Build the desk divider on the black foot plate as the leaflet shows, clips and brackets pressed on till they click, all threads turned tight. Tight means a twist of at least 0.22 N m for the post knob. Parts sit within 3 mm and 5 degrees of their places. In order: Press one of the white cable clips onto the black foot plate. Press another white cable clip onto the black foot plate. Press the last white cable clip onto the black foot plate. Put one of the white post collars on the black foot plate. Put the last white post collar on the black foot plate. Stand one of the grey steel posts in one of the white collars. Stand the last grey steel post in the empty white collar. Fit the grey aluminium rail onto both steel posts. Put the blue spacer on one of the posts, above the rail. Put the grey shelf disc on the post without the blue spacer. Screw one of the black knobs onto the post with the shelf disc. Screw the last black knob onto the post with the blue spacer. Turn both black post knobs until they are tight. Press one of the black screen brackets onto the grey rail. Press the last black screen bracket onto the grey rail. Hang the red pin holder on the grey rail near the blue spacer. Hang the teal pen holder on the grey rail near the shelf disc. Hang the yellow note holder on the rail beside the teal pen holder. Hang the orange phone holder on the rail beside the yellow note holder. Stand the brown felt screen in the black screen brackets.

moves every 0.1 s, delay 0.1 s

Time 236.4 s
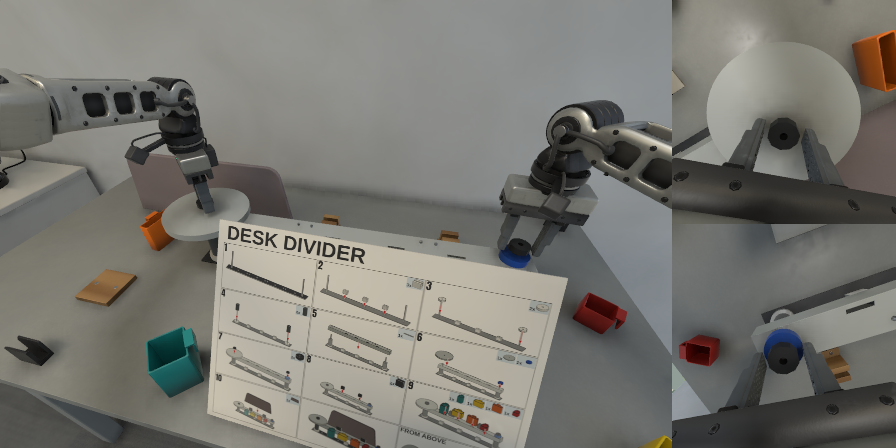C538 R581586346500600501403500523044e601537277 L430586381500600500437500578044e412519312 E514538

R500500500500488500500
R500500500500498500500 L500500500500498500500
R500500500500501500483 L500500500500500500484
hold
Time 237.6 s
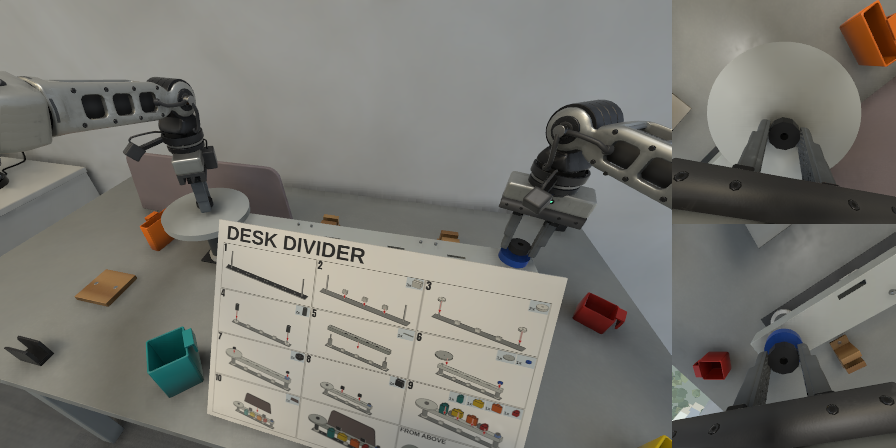C538 R581586346501600500421500562033e601538277 L430586381500600500477500597033e412520312 E514538

R499500501500555500500 L499500501500554500500
R498500501500555500500 L499500501500555500500
R498500501500555500500 L499500501500555500500
R498500501500555500500e498506500 L499500502500554500500e502499501
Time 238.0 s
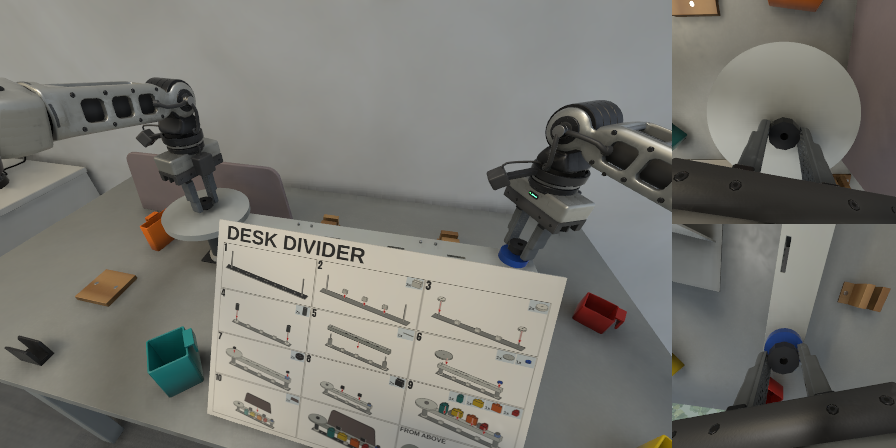C538 R581586346501600500491500600033e601538277 L430586381500600500555500584033e411521312 E514538

R498500501501555500500 L499500502500554500500
R498500502501555500500 L500500502500554500500
R498500502501555500500 L500500502500555501500
R498500502501555500500 L500500502500555501500
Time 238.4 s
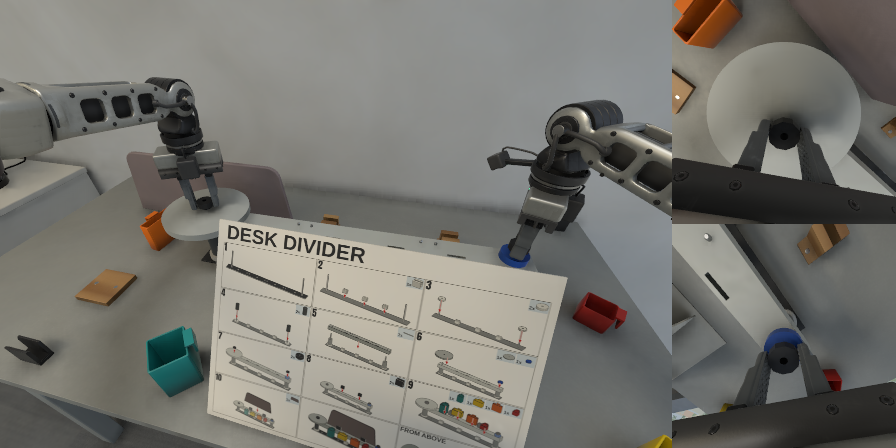C538 R581586346501600500566500575033e600540277 L430586380500600500598500519033e411522312 E514538

R498500502501555500500 L500500502500554500500
R499499502501556500500 L500500502500554500500
R499499503501556500500 L501499502500555500500
R499499503501555500500 L501499502500555500500
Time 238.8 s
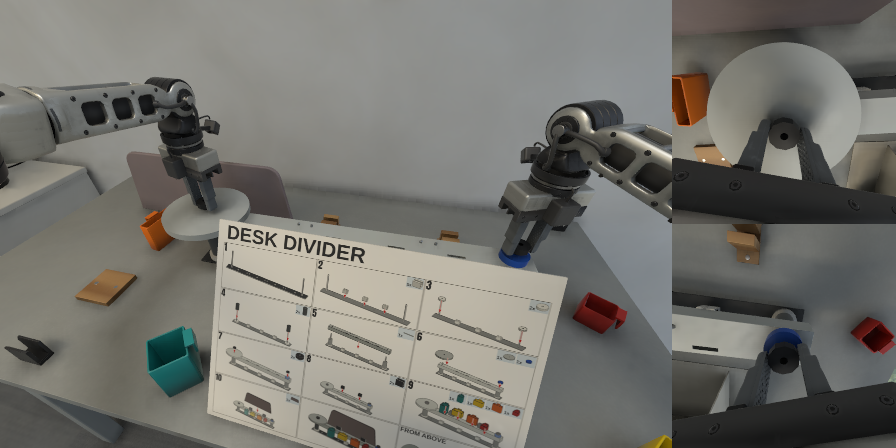C538 R581586345500600499600500504033e600541277 L430586380500600500581500441033e410523312 E514538

R499499503501555500500 L501499502500555500500
R499499503501555500500 L501499502500554500500e502497501
R500499502501555499500 L501499502500554499500
R500499502501555499500 L502499502500555500500
